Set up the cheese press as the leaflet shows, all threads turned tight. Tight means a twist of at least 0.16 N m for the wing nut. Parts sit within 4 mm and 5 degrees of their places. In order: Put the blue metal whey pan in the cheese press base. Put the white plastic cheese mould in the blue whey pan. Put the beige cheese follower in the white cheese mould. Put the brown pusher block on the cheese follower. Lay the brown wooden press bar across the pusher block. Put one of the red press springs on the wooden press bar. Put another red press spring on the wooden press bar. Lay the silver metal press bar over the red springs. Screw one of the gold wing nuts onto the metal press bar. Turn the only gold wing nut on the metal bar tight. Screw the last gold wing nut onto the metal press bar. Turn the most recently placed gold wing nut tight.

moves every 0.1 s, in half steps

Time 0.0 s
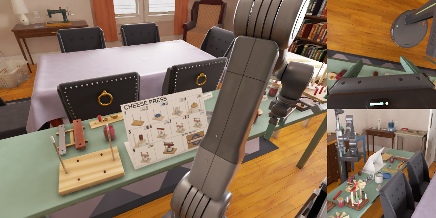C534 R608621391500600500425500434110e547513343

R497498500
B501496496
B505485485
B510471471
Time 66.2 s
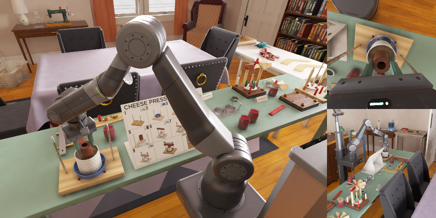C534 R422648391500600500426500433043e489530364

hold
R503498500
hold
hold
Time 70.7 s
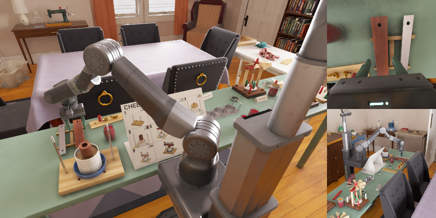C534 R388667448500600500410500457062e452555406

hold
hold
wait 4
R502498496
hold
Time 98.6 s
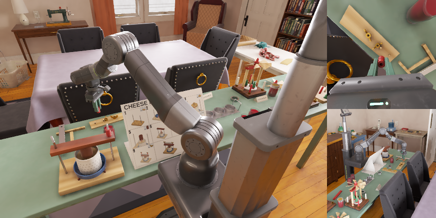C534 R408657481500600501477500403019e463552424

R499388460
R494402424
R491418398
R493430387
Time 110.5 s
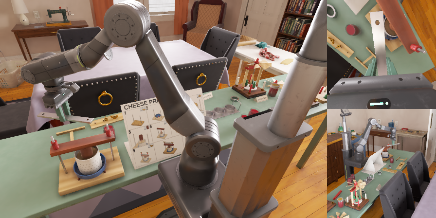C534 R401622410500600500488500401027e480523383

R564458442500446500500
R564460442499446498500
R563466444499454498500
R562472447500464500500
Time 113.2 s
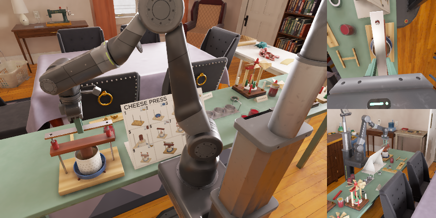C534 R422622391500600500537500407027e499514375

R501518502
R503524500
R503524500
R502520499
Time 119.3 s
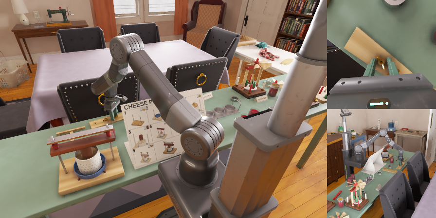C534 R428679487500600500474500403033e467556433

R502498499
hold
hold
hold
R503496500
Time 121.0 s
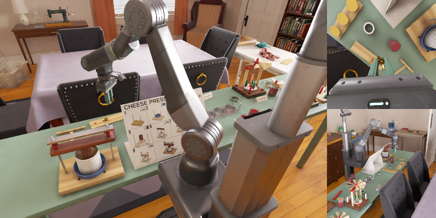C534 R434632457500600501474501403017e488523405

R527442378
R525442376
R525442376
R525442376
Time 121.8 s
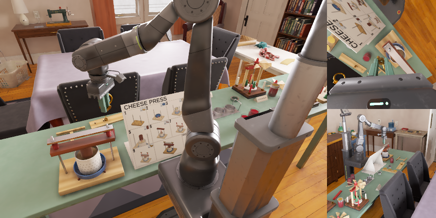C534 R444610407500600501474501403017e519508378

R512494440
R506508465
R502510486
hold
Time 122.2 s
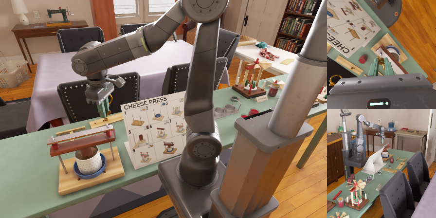C534 R445610400500600500474500403017e523508376

hold
hold
hold
hold
R501500502
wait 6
R501510502
R501522502
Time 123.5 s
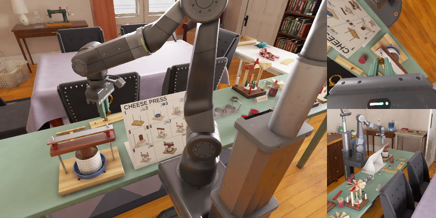C534 R445611400500600500474500403017e522508376

R501534502
R500540500
R500534500
R501522502
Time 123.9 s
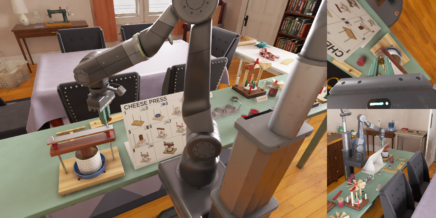C534 R445619400500600500474500403017e518509377

R501514502
R503512500
R503512500
R503512500
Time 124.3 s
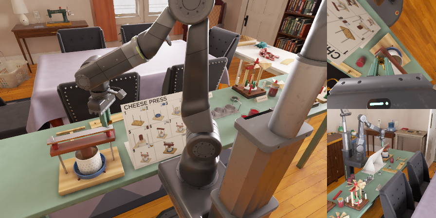C534 R445622401500600500474500403017e516509377

R503510500
R500508500
R500504500
hold
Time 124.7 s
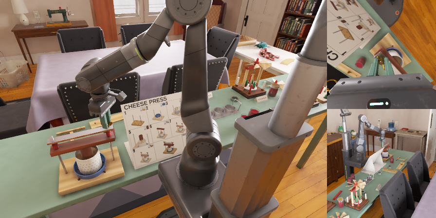C534 R445624401500600500474500403017e515509377

hold
R501502502498528501500
R503502500498560501500
R503502500500584500500
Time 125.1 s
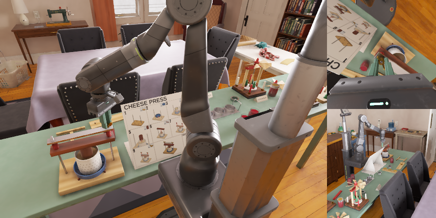C534 R445624401500600500448500415017e515509377

R502502499500600500500
R502502499500606500500
R502502499500608500500
R502502499500608500500
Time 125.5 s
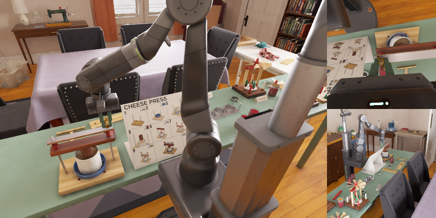C534 R445624401500600500403500475017e515509377

R502502499500608500500
R502502499500608500500
R502502499500606500500
R500502500500594500500
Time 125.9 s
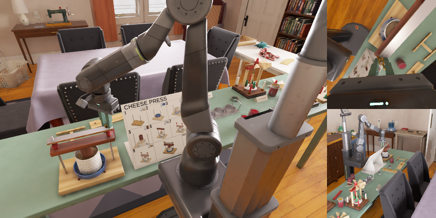C534 R445624401500600500413500550017e515509377

R500502500500574500500
R500502500500544500500
hold
hold
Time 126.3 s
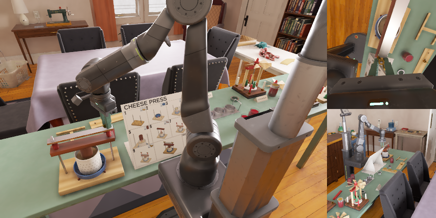C534 R445624401500600500429500571017e515509377

hold
R500500500
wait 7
R500500500500500500539
hold
hold
hold
hold
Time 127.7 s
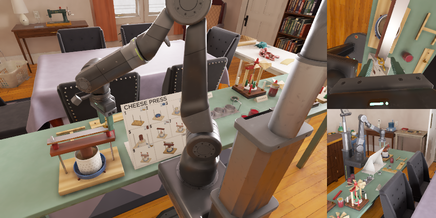C534 R445624401500600500429500571056e515509377

R503498500
R502496503
R496488508
R486480511
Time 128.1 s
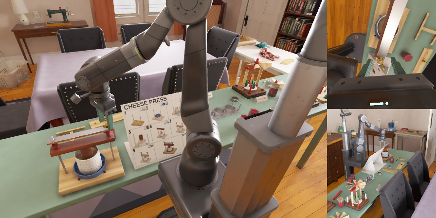C534 R444622402500600500429500571056e515509377

R472484499500496500500
R460494488500488500500
R453500488500480500500
R454500503498472501500
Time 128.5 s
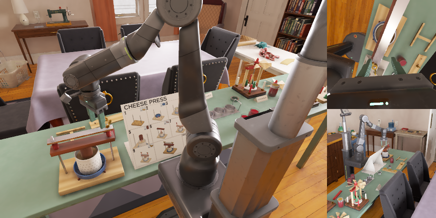C534 R435621400500600500422500563056e510510377

R468500525498468501500
R489500541501466502500
R514500545501466502500
R533498535500466500500
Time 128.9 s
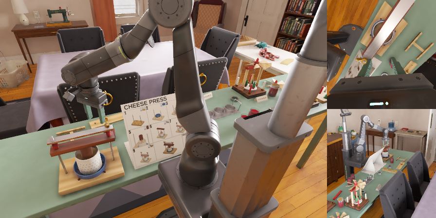C534 R434621407500600500409500541055e506512379

R542498515500466500500
R544500491500466500500
R535500463500466500500
R524500443500466500500
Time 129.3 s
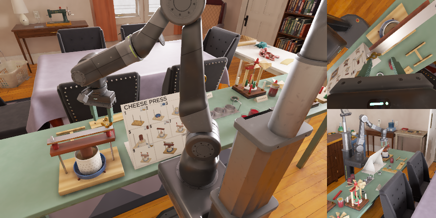C534 R441621404500600500401500517055e512510378

R504500434500466500500
R487500437500466500500
R470500455500466500500
R461500479500468500500
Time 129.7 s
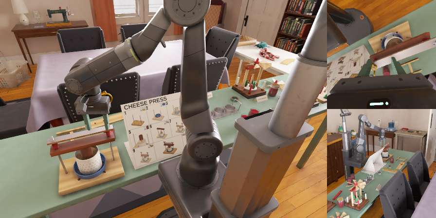C534 R438621393500600501400500491056e513510375

R461500508499468498500
R469498529498466501500
R486500544498466501500
R503500546500466500500
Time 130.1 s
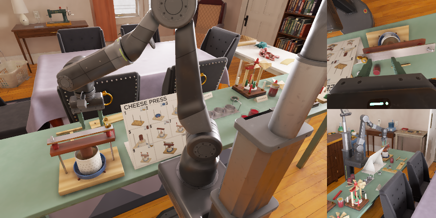C534 R432622399500600500406500467055e507511377

R524500534500466500500
R542498515501466502500
R555498490501466502500
R557500469500466500500
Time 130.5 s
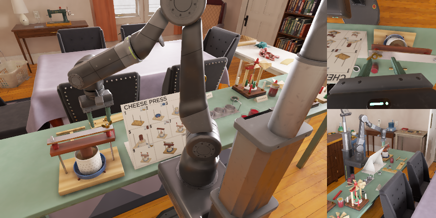C534 R441622400499600500417499444055e512510377

R545500450502466499500
R529500442502466499500
R504500446499466498500
R482500461499468498500
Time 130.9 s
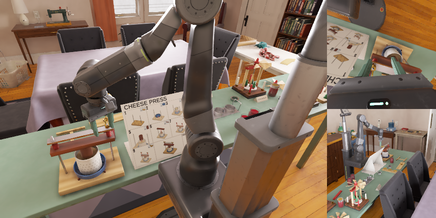C534 R445622389500600500434500425056e518509375

R465500484499468498500
R456500506498466501500
R462500527498466501500
R477498538500466500500
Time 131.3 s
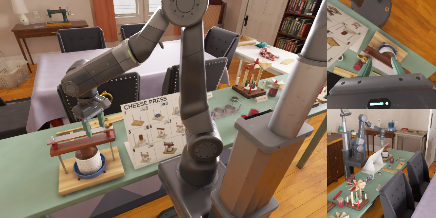C534 R437622391500600500454500411055e512510375

R502498542500466500500
R528500536500466500500
R552500525501466502500
R566500510501466502500
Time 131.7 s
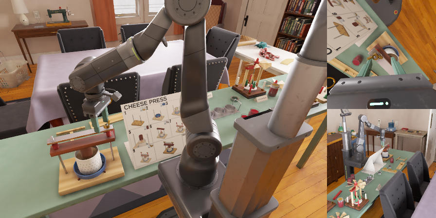C534 R443622397499600500479500402055e514509376

R567500488500466500500
R559500472502468499500
R533500461502468499500
R505500458500466500500
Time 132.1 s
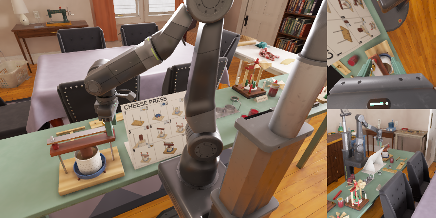C534 R452622391500600500503500400056e524508375

R477500464499466498500
R462500477499466498500
R456500499500466500500
R461500518498466501500
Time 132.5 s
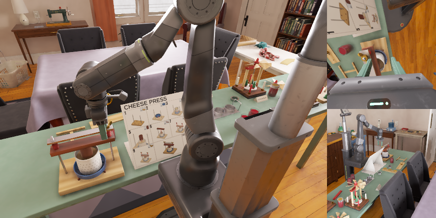C534 R445622388500600500529500404055e519508374

R480500536498466501500
R501500547500466500500
R521500547501468502500
R531500537501472502500
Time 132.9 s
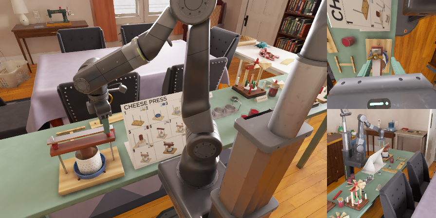C534 R445622397500600500551500414055e517509376

R524498517500478500500
R508500507500482500500
R496504508500480500500
R493510513500472500500
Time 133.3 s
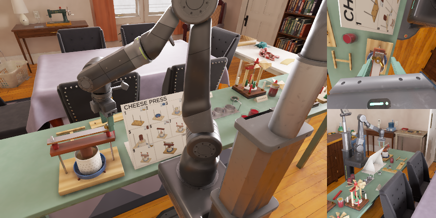C534 R446623399500600499564500423056e518509376

R493514513500468500500
R495514509500470500500
hold
hold
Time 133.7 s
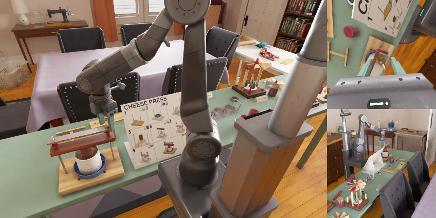C534 R445625401500600499576500435056e514509377

R501500502501500502500
R501500502
R503498500500500500460
R502498499500500500460
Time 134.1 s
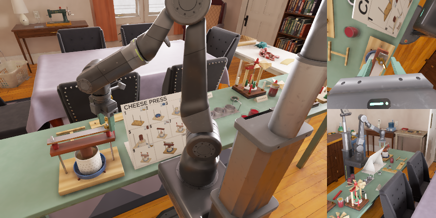C534 R445625401500600500576500435056e514509377

R502500499500500500460
hold
R501500502500500500460
R501498502500500500467
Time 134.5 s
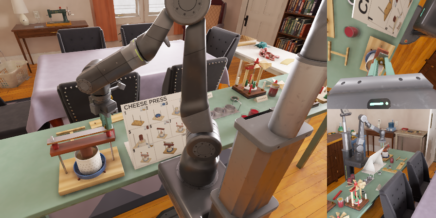C534 R445625400500600500576500435018e514509377

hold
hold
R503498500500506500500
R503498500500534500500
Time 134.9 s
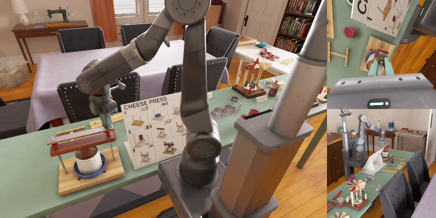C534 R445625400500600500573500432017e514509377

R503498500500564500500
R503498500500590500500
R503498500500602500500
R503498500500596500500
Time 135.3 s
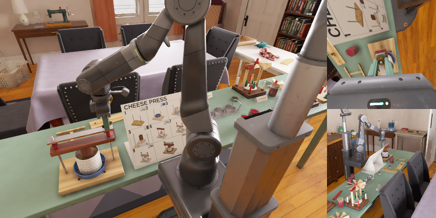C534 R445625401500600500516500401017e514509377

R503498500500580500500
R503498500500564500500
R503498500500552500500
R503498500500542500500
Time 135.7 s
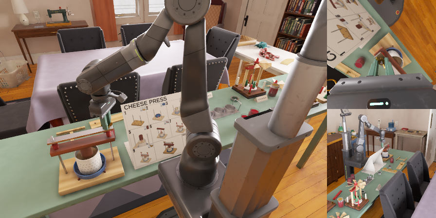C534 R445625401500600500472500404017e514509377

R503498500500536500500
R503498500500530500500
R503498500500524500500
R503498500500518500500
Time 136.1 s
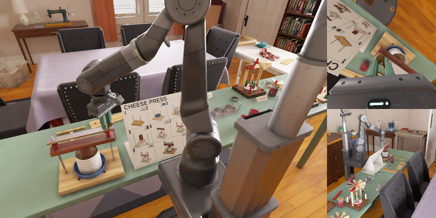C534 R445625401500600500454500411018e514509377

R503498500500514500500
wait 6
R503498500500506500540
R503498500500506500540
R503498500500506500540
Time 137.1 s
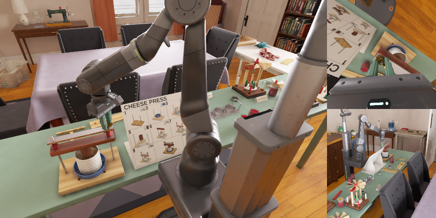C534 R445625401500600500452500412018e514509377

R503498500500506500540
R503498500500506500540
R503498500500504500528
hold
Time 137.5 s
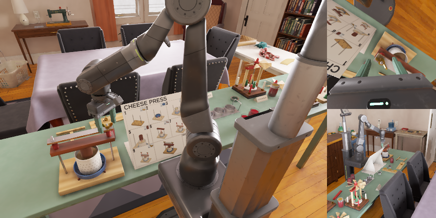C534 R445625401500600500450500414062e514509377

hold
R501496502
R501484502
R500468503
R497446512498498501500
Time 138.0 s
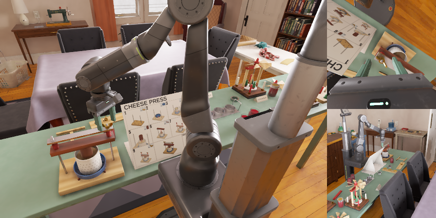C534 R445622401500600500449500414062e516509377

R491440530500494500500
R477466568500486500500
R464500604500478500500
R459528620500472500500
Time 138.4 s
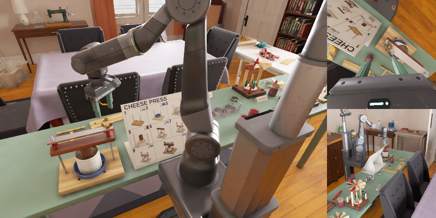C534 R440615414500600500458500409062e513510380

R459544620500468500500
R461554619501466502500
R461558616503466500500
R463560615503466500500
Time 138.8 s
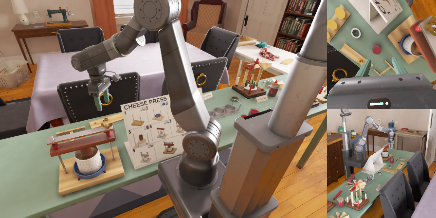C534 R432625439500600499481499402062e495517393

R462562613501464502500
R463564612501464502500
R463566609501466502500
R464572607503466500500
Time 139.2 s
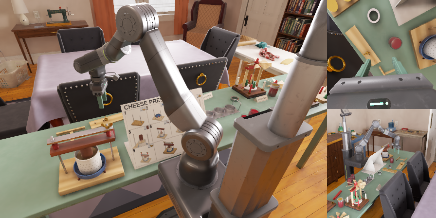C534 R423639463500600499507499400062e480530410

R466578600503468500500
R473582582501476502500
R481582560501486502500
R491576530
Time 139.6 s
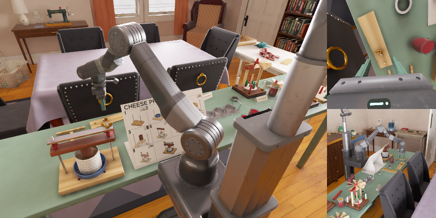C534 R417656482500600499524499403062e469546424

R498566507
R502548499
R502534499
R502516499
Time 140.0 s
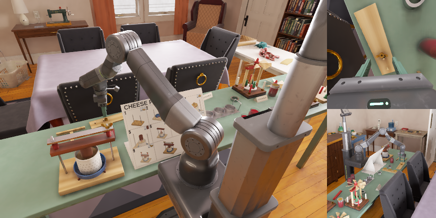C534 R416668483500600500525500403062e465553427

hold
hold
hold
hold
hold
hold
R502498499
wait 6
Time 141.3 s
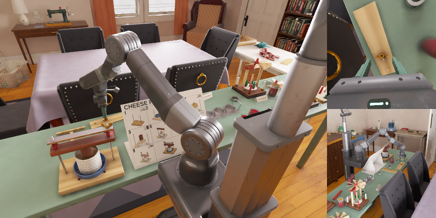C534 R416668483500600500525500403062e465553427

R503508498
R503518498500498500500
R502532499
R502540499
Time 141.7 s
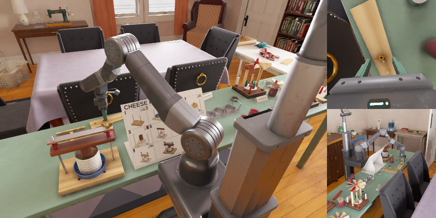C534 R416674482500600500525500403062e463555428

R502536499
R502524499
R503512500
hold
